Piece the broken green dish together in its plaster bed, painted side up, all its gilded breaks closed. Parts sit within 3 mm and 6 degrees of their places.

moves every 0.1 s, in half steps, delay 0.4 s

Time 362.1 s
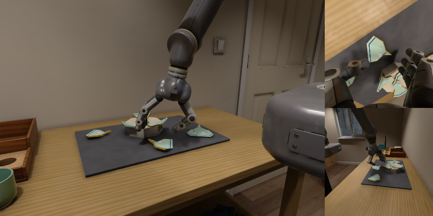C515 R499561407479598502403479510087t500464658i530580678m500574678r470573678e563412383

R500512500
R500508500
R500504500
hold
hold
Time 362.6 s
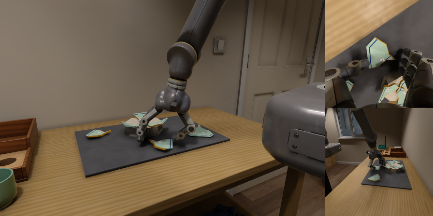C515 R498569407479598502403479510087t500464658i530573678m500574678r470573678e558415386

Rm500489502
Rm500485502
Rm500485502
Rm500485501
Rm500485501
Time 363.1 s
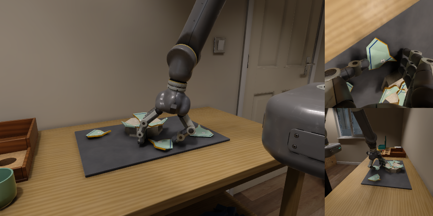C515 R498569407479598502403479510085t500464658i530573678m500573679r470573678e558416386

Rm500485500
Rm500485499
R502502500m500485499
Rm500485499
Rm500485499
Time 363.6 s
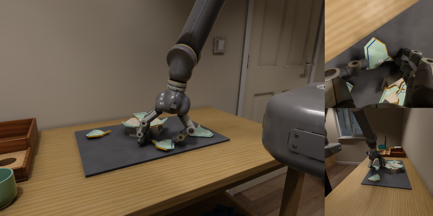C515 R498569407479598502403479510069t500463659i530573678m500555681r470573678e558416386

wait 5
R502500498
hold
R500498500
hold
R500494500
R500490500
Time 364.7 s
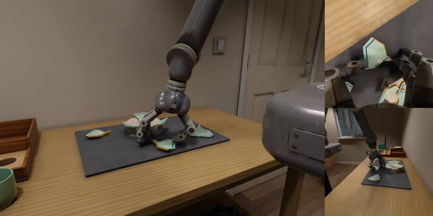C515 R498569406479598502403479510068t500460659i530573678m500552680r470573678e558415386

R500484500
R500476500
R500468500
R500462500
R500460500
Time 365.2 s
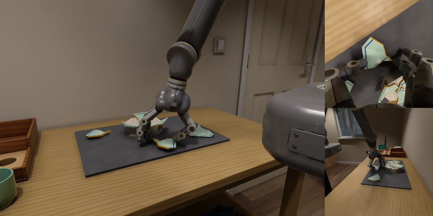C515 R498567406479598502403479510068t500459660i530573678m500551680r470573678e559414385

R500464500
R500470500
R500480500
R500488500
hold
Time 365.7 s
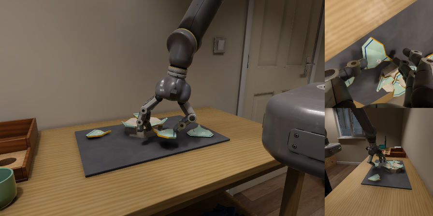C515 R498557406479598503403479510068t500459660i530573678m500551680r470573678e565409380

hold
hold
R494496508500514498500
R487494517502528494500
R478492529503544490500
R474490537503558490500
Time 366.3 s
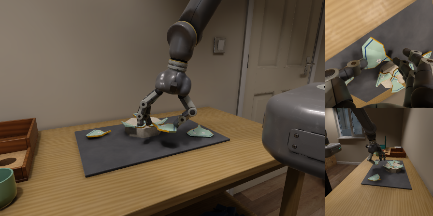C515 R498554407479598502403479510068t500459660i530573678m500551680r470573678e567408379

R467492544503568488500
R463494550501576486500e424520494
R463498550499578484500e428530506
R467504548499572486500
R474504537499556490500
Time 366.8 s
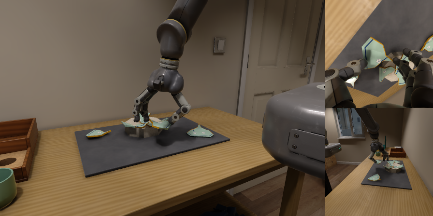C515 R494552414488599510413485546068t500459660i530573678m500550680r470573678e552407373

R485502521498534494500
R495500510500514498500
R500500504
hold
hold
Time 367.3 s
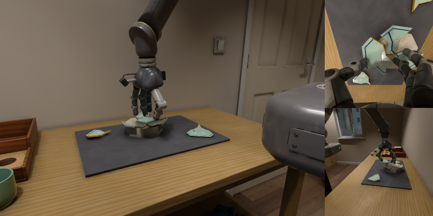C515 R485553426507599509456495590068t500459660i530573678m500550680r470573678e537416376

R500500500
R500504500
R500514500500502498500
R500520500
R500522500500500498500
R500518500
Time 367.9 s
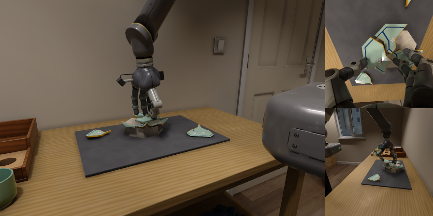C515 R485553426507599509459494591068t500459660i530573678m500550680r470573678e537416376

R500516500
R500510500
R500506500
R500504500
hold
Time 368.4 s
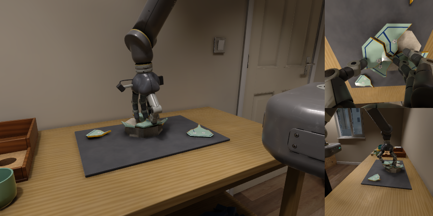C515 R485558426509599509459495591068t500459660i530573678m500550680r470573678e534419378

hold
hold
Rt500499500m500515499
Rt500501500
Rt500499500m500515499
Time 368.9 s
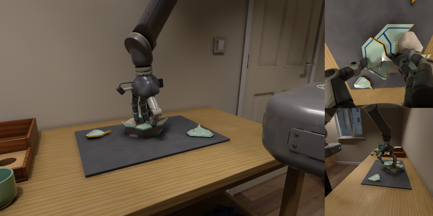C515 R485559426509599509459495591068t500459660i530573678m500550680r470573678e533420378

Rt500499500m500509499
Rm500501500
Rm500498500
hold
hold
hold
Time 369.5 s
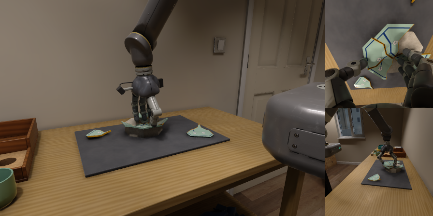C515 R485559426509599509459495591084t500459659i530573678m500566679r470573678e533420378

hold
R500496500502500502500
R500492500506500502500
R502490498510500505500
R500490494512500505500
R503492490512500505500
R499494486512500505500m500500499
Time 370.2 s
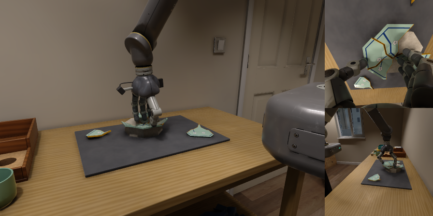C515 R485559427508599510459494591082t500459659i530573678m500564679r470573678e534419377

R485502475510500505500
R474510466508500502500
R479516477506500502500
R492516496504500502500
R500510506
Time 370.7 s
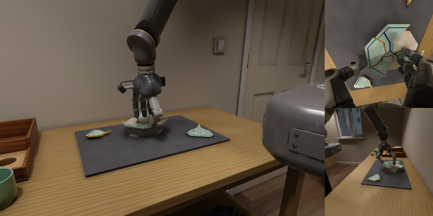C515 R485557424503598521460482590082t500459659i530573678m500564679r470573678e532414370

R500506506
R498504506
R498502508
R500500508
R500500506
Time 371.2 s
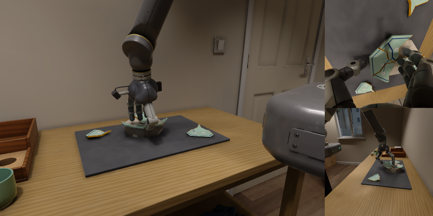C515 R481560421502597524460478589082t500459659i530573678m500564679r470573678e528415368

R500500504
hold
R500492498
R502484496
R502474496496500498500
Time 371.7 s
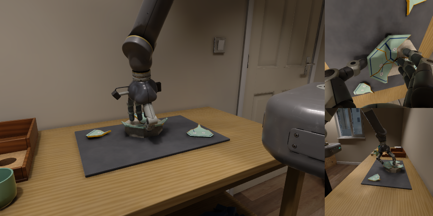C515 R481561423502597524460478589082t500459659i530573678m500564679r470573678e528416369

R500468498492500496500
R498462502490500495500
R500464502490500495500
R500472502492500498500
R500480500494500498500
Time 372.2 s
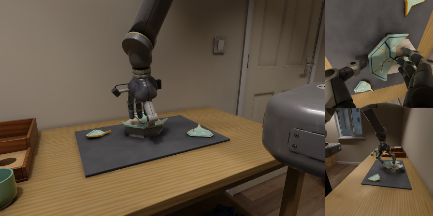C515 R481557422503597523460480589082t500459659i530573678m500564679r470573678e531414368

R500488500
hold
hold
hold
R494500502500508500500t500502503i500552479m500493500r500552479
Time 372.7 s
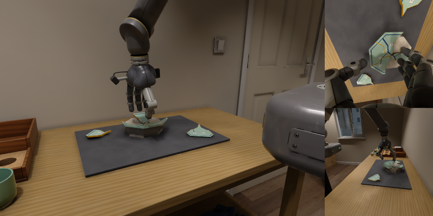C515 R481549422506599516459488590082t500459659i530573678m500564679r470573678e535412369

R486500503500518502500t500507499m500489500
R474500505502532502500m500489500
R464502506502548502500t500506497m500489499
R449502509502564504500m500489495e458530504
R441502513504576504500m500488491e452538503
R435504512506584504500t500498505m500487484
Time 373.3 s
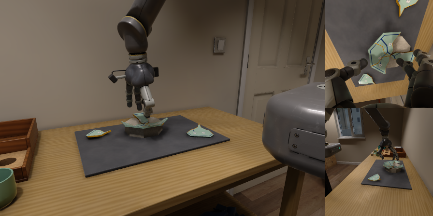C515 R479549423506599515468487594071t500462660i530619662m500557678r470619662e532414369

R429506512506588504500t500490511m500488486
R427506514506592502500t500497507i500499501m500495501r500499501
R427508514508592500500t500496502i500500499m500499497r500500499
R427510514508592500500t500503493m500498497
R429512512508590500500t500503493i500501499m500499494
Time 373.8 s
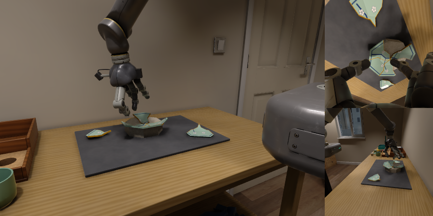C515 R464549425513598512536484592049t500465660i530624657m500537666r470625657e517425369

R435514514506582500500t500504495m500499498
R443512513506572498500
R455510510504556498500m500499500
R465508508504542500500t500500502i500502498m500494498r500504496
R482504507502526500500t500506500i500498501m500485494r500501499
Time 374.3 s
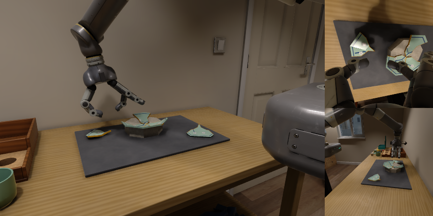C515 R444552429520598503594480529045t500464659i530621661m500532660r470620661e500449370

R490502503500514500500t500502500i500502498m500498500r500505495
Rt500500499i500505496m500505502r500508493
R500500502t500498500i500508493
Ri500505496r500505496
Ri500501499r500502498
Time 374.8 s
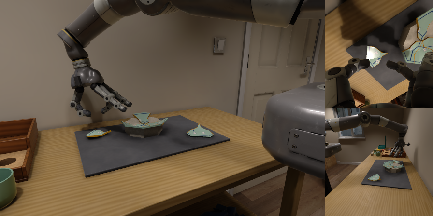C515 R434554430522598497597478487033t500467658i530619662m500524657r470618663e496467373

Ri500496503m500494503r500498502
Ri500487510m500501503r500488510
R500500500i500487510m500507503r500487510
Ri500487510m500511503r500488510
Ri500486509m500509503r500493505
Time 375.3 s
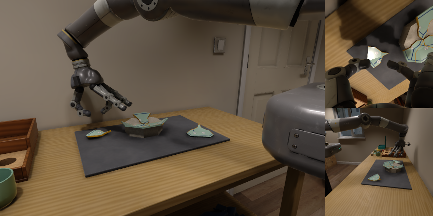C515 R434554431521598497597478486042t500466658i530625657m500531660r470624657e496467374

Ri500489507m500506503r500492505
Ri500493504m500504503r500494503
Ri500495502m500504503r500496502
Rm500504503r500495502
Ri500496501m500504503r500494503
